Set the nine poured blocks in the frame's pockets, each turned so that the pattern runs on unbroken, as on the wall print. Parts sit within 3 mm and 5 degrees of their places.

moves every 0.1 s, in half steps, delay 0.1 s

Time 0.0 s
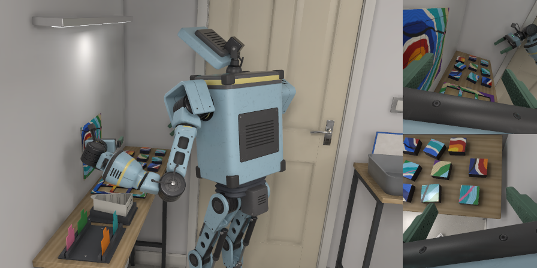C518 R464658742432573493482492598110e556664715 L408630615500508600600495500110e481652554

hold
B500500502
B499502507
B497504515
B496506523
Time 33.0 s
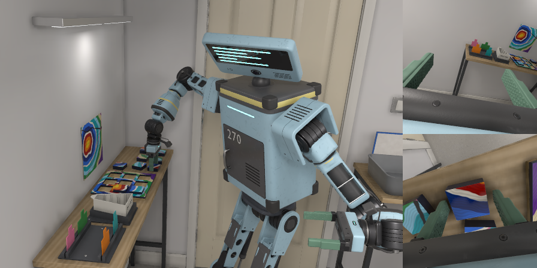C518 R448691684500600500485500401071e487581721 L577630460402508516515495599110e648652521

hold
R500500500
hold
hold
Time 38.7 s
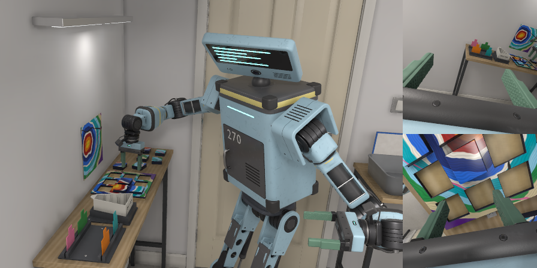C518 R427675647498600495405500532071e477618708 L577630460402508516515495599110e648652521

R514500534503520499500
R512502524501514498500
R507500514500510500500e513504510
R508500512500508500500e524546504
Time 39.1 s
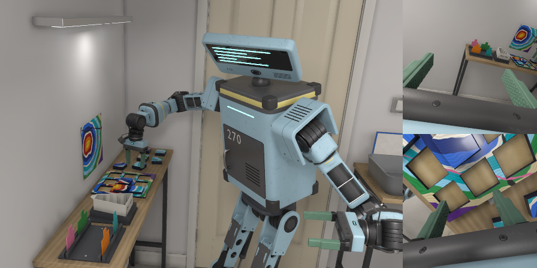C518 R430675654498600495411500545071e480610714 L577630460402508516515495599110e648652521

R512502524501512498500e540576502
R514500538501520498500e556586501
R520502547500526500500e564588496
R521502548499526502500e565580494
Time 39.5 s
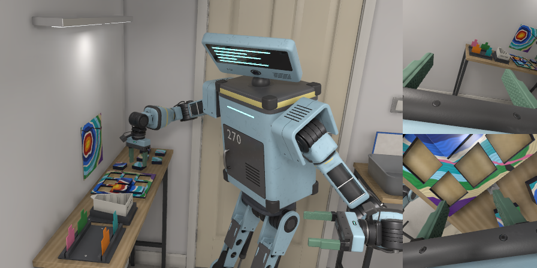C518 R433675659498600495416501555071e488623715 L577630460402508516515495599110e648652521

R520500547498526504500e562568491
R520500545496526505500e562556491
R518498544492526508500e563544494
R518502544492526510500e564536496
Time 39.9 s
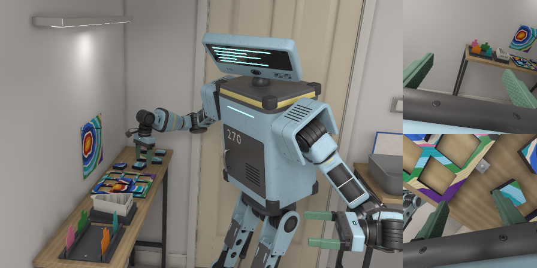C518 R437675670494600493429500570071e502638714 L577630460402508516515495599110e648652521

R518500544491526511500e569534496
R518496544489526515500
R518500544488524519500
R518500544487524521500
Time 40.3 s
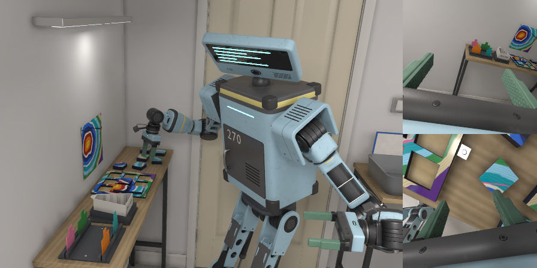C518 R441675679482598487443500582071e517645713 L577630460402508516515495599110e648652521

R518498544488526523500
R518498544489526526500e580538459
R518498544489526526500e571554434
R518498544489526526500e564552425
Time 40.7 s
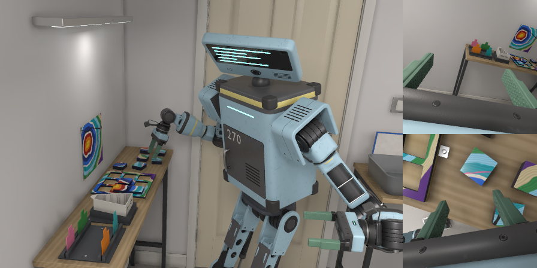C518 R445675689462591484460500592071e535652707 L577630460402508516515495599110e648652521

R518500544491526527500e554546421
R518506544494524526500e548540420
R519514543495524522500
R518516544497526523500
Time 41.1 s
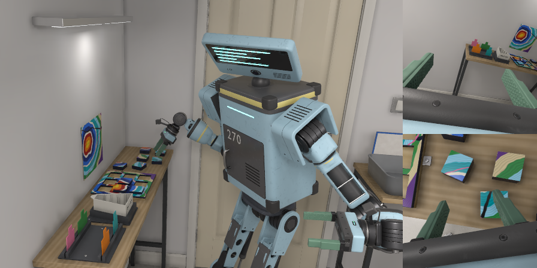C518 R449675699443581487478500597071e548663691 L577630460402508516515494599110e648652521

R519522543499524519500
R516524535499520513500
R510520524500514506500
hold
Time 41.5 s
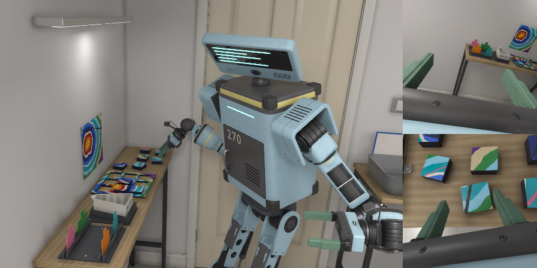C518 R453679707432574496494500600071e556666680 L577630460402508516515495599110e648652521

hold
R500500500
R500500500
R496502500
R488508502499500502500
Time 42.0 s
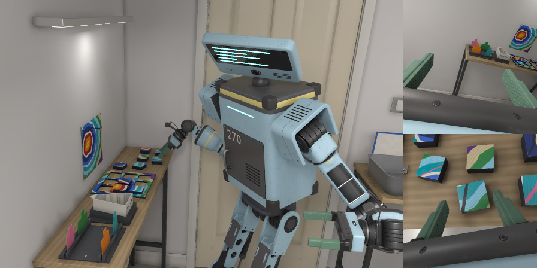C518 R453680708432573497495500600071e557666678 L577630460402508516515495599110e648652521

R481514503
R481518503
R486522503500498500500
R491526501
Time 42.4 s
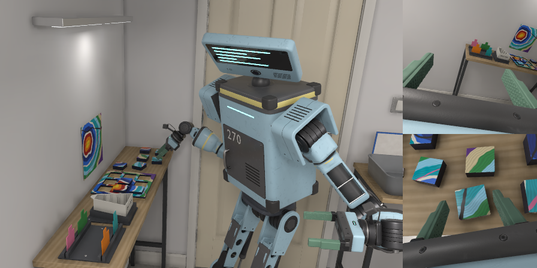C518 R450683708431573496495500600071e554667678 L577630460402508516515495599110e648652521

R494524500
R494518500
R498512499
hold
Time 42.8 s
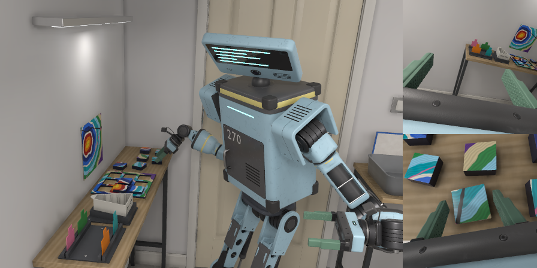C518 R448688708432573496494500600071e553667677 L577630460402508516515495599110e648652521

R500500500
R500500500500500500473
hold
hold
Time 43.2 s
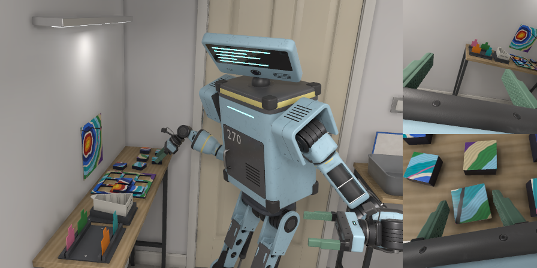C518 R448688708432573496494500600055e553667677 L577630460402508516515495599110e648652521

hold
hold
hold
R499480502
R498458499
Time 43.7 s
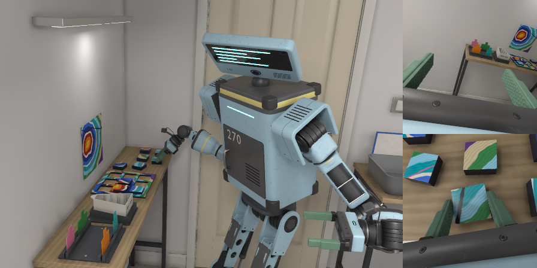C518 R448688708432573496494500600054e553667677 L577630460402508516515495599110e648652521

R491448490500492500500
R481448477500484500500
R471458464500474500500
R463470452500464500500
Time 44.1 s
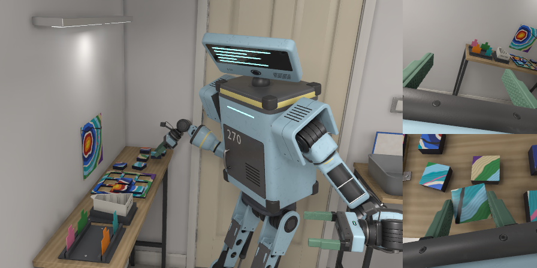C518 R447679706432573492489500599054e550666682 L577630460402508516515495599110e648652521

R461482447500460500500
R460488449500462500500e460486540
R461494447500462500500
R461498447500462500500
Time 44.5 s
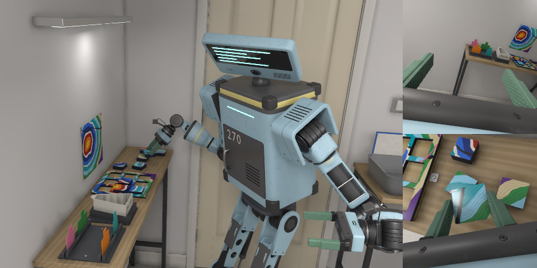C518 R439674695437573475463500593054e542664690 L577630460402508516515495599110e648652521

R461500447499462502500
R462500450497462501500
R462500450498462499500
R462500450500462500500
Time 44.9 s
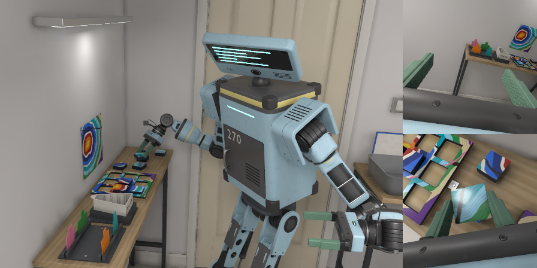C518 R430674684446573457438500578054e531662696 L577630460402508516515495599110e648652521

R461500447500462500500
R463500448500462500500
R462500450500462500500
R462500450500462500500
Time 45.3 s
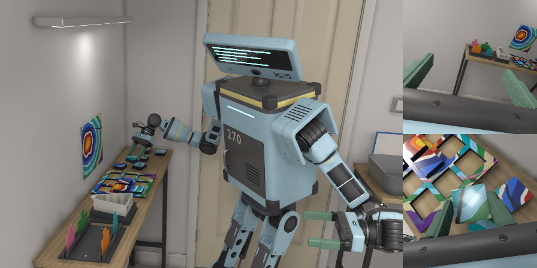C518 R422674673461573444418500557054e517658699 L577630460402508516515495599110e648652521

R460502449500462500500
R463506448500462500500
R463508448499462502500
R464510451499462502500
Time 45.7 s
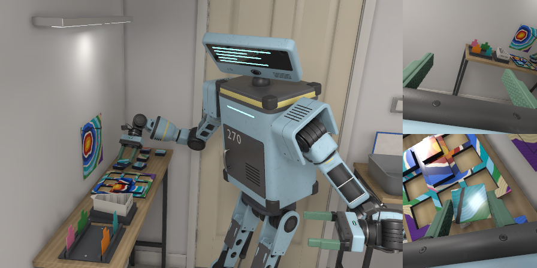C518 R414675662479573435405500532054e501653698 L577630460402508516515495599110e648652521

R470512462500470500500
R479510472500478500500
R489506485
R496502494500496500500
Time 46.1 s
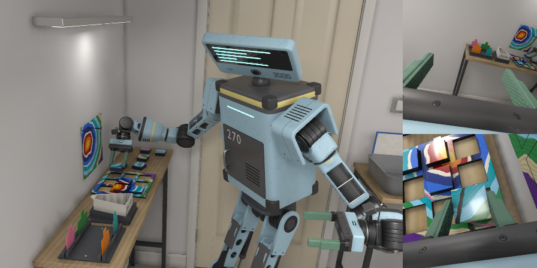C518 R408677653494573432400500509054e488649693 L576630460402508516515495599110e648652521

R500500500
hold
R499502502
R493518501498500504500
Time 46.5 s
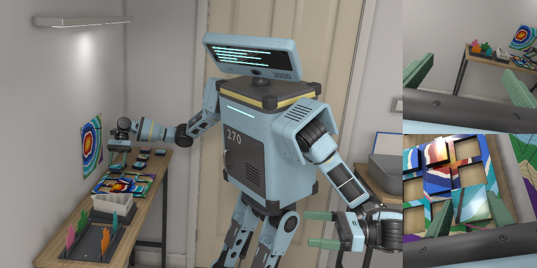C518 R407677653495573432400500507054e486648693 L577630460402508516515495599110e648652521

R487532501498500506500
R489534500
R496528500
R500522500
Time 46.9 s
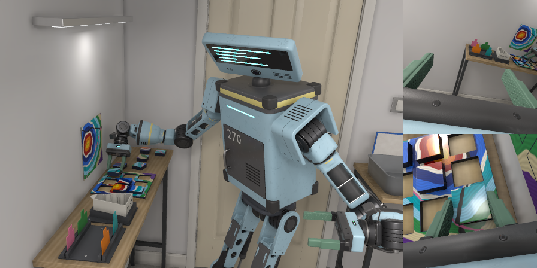C518 R405683653493572431400498507054e486649691 L577630460402508516515495599110e648652521

R500516500500500500510
R500510500500500500507
hold
hold
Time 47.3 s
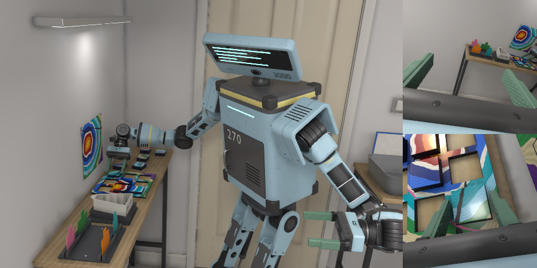C518 R405686653493572431400498507061e486650690 L577630460402508516515495599110e648652521

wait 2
R500480500
R500460500500502500500
R498454506500508500500
R497462512500518500510
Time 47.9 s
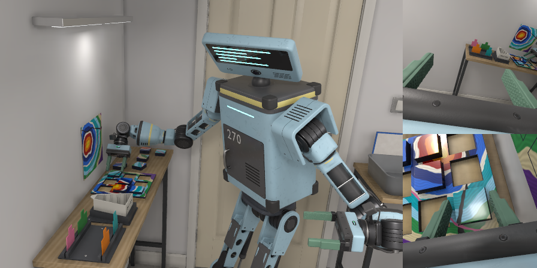C518 R405682653493572431400498508061e486649691 L577630460402508516515495599110e648652521

R494468519500528500500
R495476524500536500500
R495484524500538500500
R495492524500538500500
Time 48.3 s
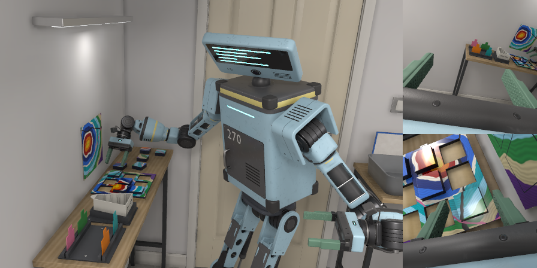C518 R404675657480572434404498527071e491650694 L577630460402508516515495599110e648652521

R494496526500538500500
R496500526500540500500
R496502524500540500500
R496500524501540498500
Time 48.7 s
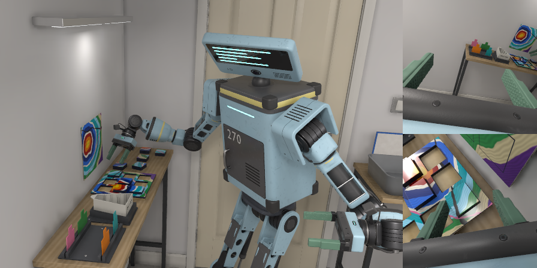C518 R403674662462572442415498553071e499654695 L577630460402508516515495599110e648652521

R496500526501538498500
R498500525500538500500
R498500525500538500500
R500500526500540500500
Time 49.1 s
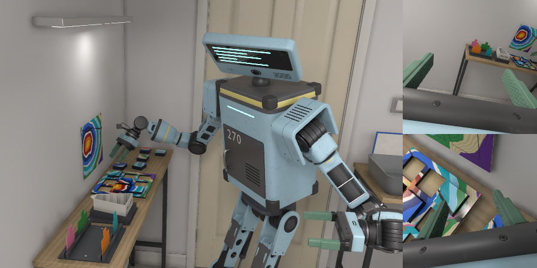C518 R402674668447572456435499576071e505658693 L577630460402508516515495599110e648652521

R500500526502540501500
R501500524502538501500e512532451
R501500524501538498500e502538423
R503502523501540498500e495536412
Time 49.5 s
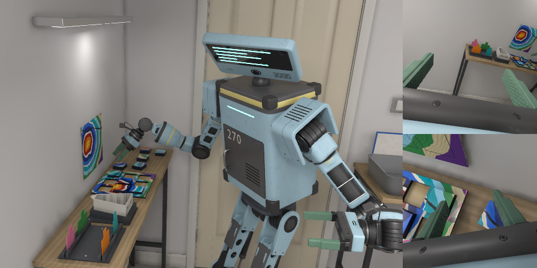C518 R402674673436572473459498591071e509663687 L577630460402508516515495599110e648652521

R503498523500540500500e494530411
R505502524500538500500e491524407
R505500524500538500500e485516405
R505500524501538498500e481508404
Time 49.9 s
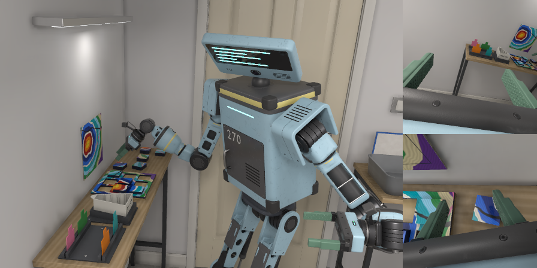C518 R403674679432572492487499599071e508670668 L577630460402508516515494599110e648652521

R508500523503540499500e478502402
R508498523503540499500e477494404
R510500524501538498500e474486405
R512498524500538500500e471478408
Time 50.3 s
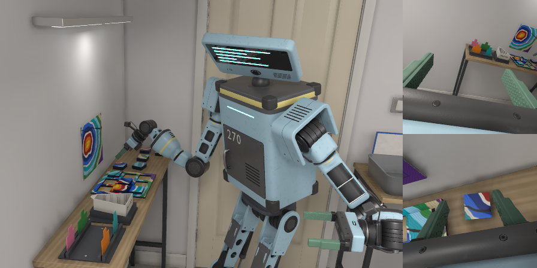C518 R405674684433573512517499599071e504670648 L577630460402508516515495599110e648652521

R512500524500540500500e470474410
R512500524500540500500e466466415
R514498523503540499500e464460418
R514498523503540499500e464454425
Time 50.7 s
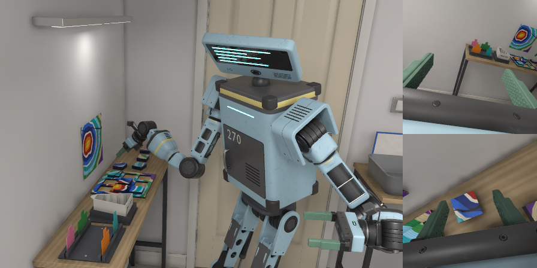C518 R408674690439573530544500590071e497665629 L577630460402508516515495599110e648652521

R516498524500538500500e462448430
R516498524500538500500e459442438
R518498525500540500500e448424433
R517498527502540501500e434394429
